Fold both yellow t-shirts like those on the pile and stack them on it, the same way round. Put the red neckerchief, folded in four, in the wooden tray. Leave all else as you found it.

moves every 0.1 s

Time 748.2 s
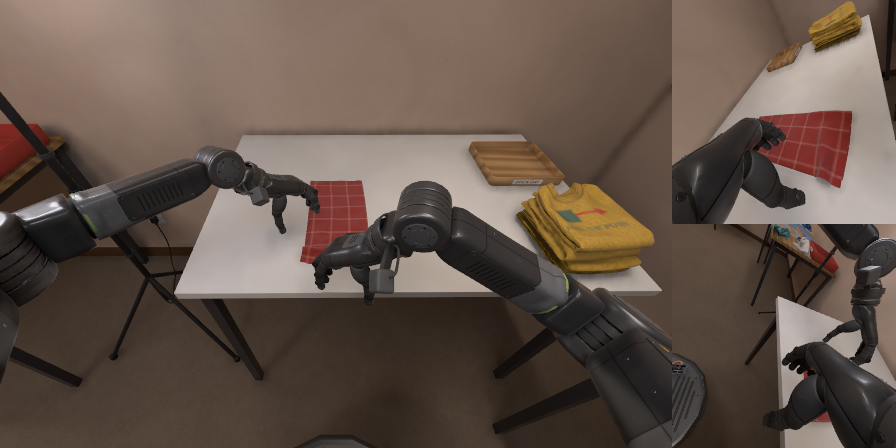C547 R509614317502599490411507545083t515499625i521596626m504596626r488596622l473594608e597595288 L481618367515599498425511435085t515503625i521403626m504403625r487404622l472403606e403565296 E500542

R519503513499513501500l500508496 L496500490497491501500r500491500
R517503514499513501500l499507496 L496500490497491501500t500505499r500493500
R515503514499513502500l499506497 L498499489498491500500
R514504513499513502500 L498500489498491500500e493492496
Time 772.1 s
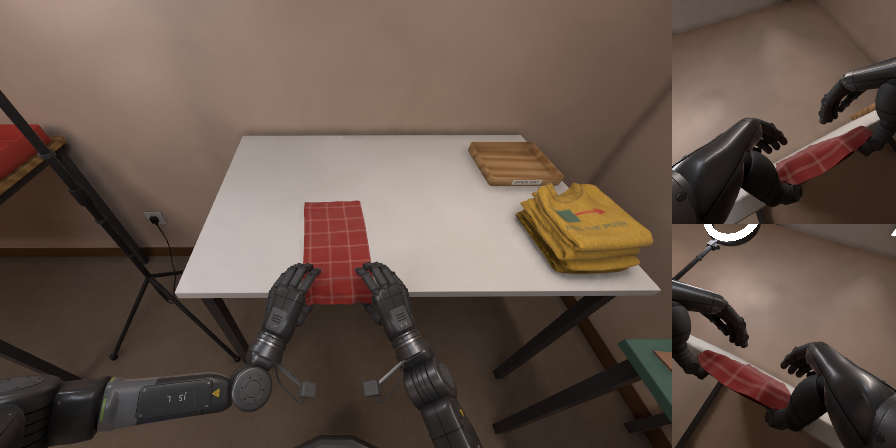C546 R519638334460546579488412546064t515507624i521585626m504585625r488586622l473588609e565633213 L491638334539546580489588454062t515492624i521415626m504415625r487414622l473412609e399608266 E500542

R501494500 L500494499
R500495499t500502500 L500494499
R500496499t500503500
R500498500
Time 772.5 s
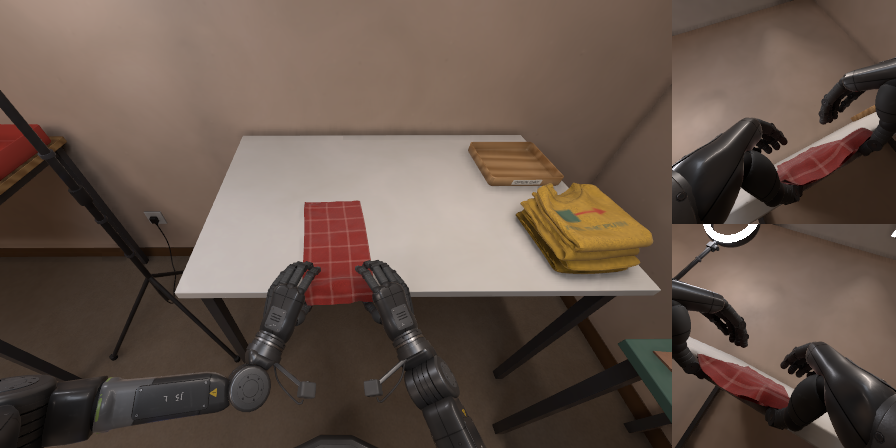C546 R519636334460546579488412546062t515508624i521585626m504585625r488586622l473588609e566633212 L491636333539546580489588454062t515491624i521415626m504415625r487414622l473412609e399607266 E500542

Rt500501500
Rt500499500
hold
R501500500
R501499498 L501499500
R501499496 L501498500
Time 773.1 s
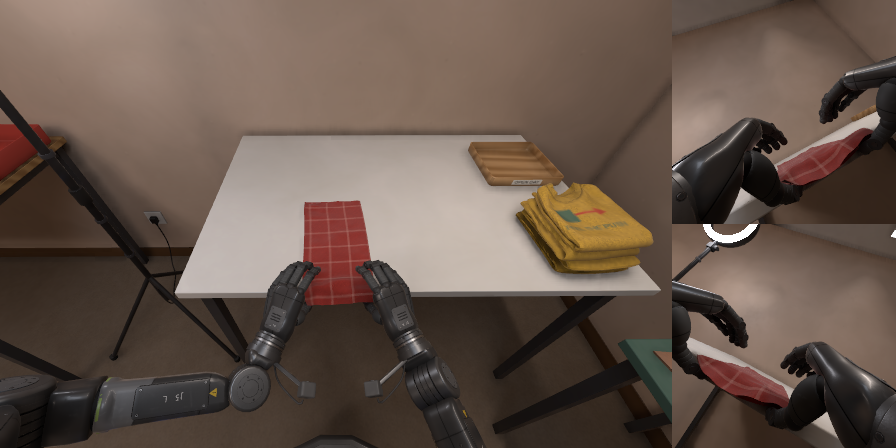C546 R519636333460546579488412546062t515508624i521585626m504585625r488586622l473588609e566633212 L491636333539546580489588454062t515491624i521415626m504415625r487414622l473412609e399607265 E500542

R500498496
R500498496 L500498500
R500498496 L500498501
R501498496 L500498501
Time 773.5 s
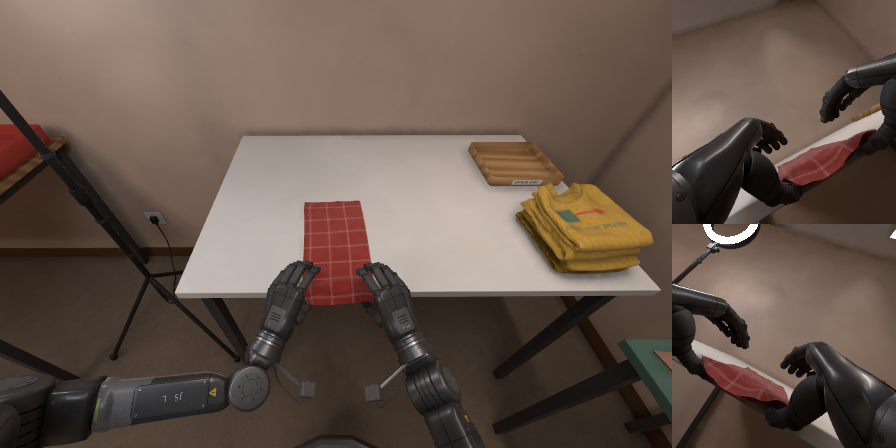C546 R519635332460546579488412546062t515508624i521585626m504585625r488586622l473588609e567632210 L491635333539546580489588454062t515491624i521415626m504415625r487414622l473412609e398607266 E500542

R501497496 L500498501
R500497496 L500498500
R500497496 L501497500
R500497498 L501497500
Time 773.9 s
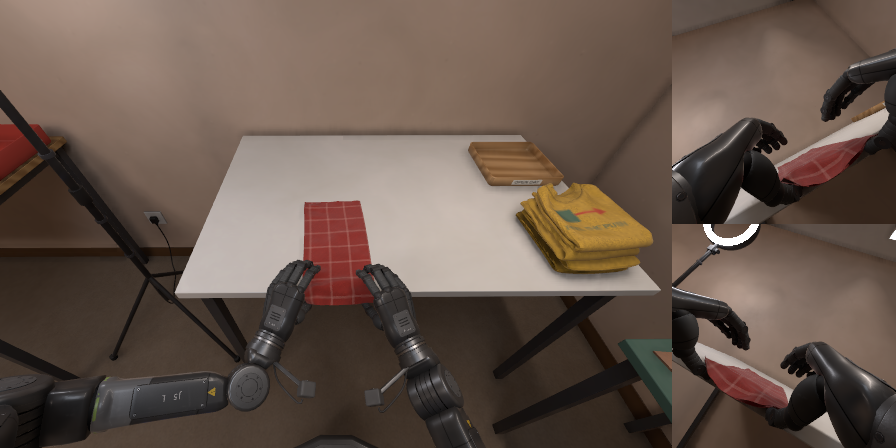C546 R519634330460546579488412546062t515508624i521585626m504585625r488586622l473588609e567632209 L491635333539546580489588454062t515491624i521415626m504415625r487414622l473412609e398607266 E500542

R501497500
R501498502 L500498501
R501499504 L500497501
R500499505
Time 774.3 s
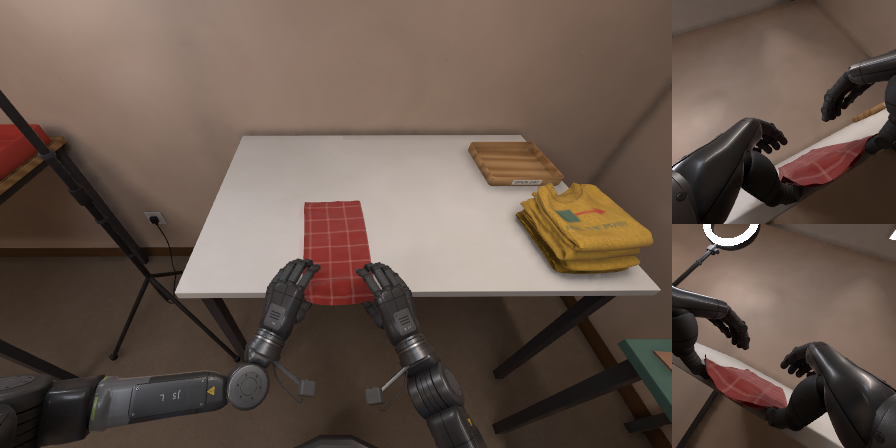C546 R519634331460546579488412545062t515508624i521585626m504585625r488586622l473588609e568632209 L491634333539546580489588454062t515491624i521415626m504415625r487414622l473412609e398606266 E500542

R500499506 L501498500
R500499505
R500500505
R500500505
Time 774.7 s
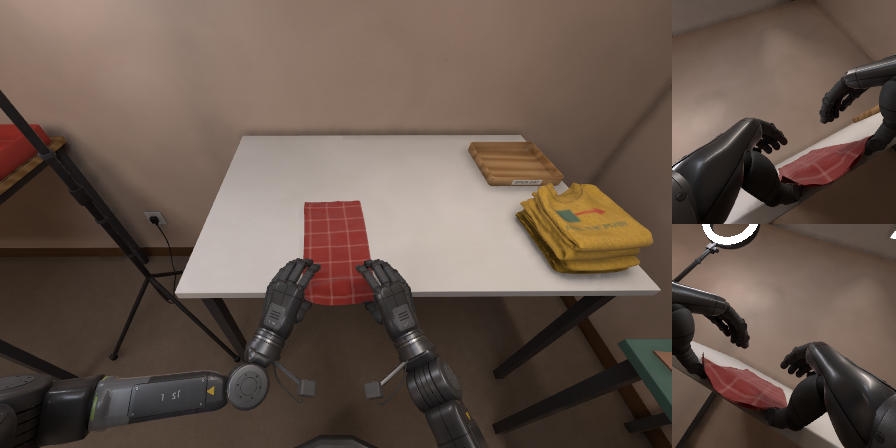C546 R519634333460546579488412545062t515508624i521585626m504585625r488586622l473588609e568633211 L491633333539546580489588454062t515491624i521415626m504415625r487414622l473412609e398606266 E500542

R501499505
R501499504
hold
R500500501
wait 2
R500500500t500502500i500499500m500498500r500499500l500498500 L500500499t500498500i500501500m500502500r500501500l500502500
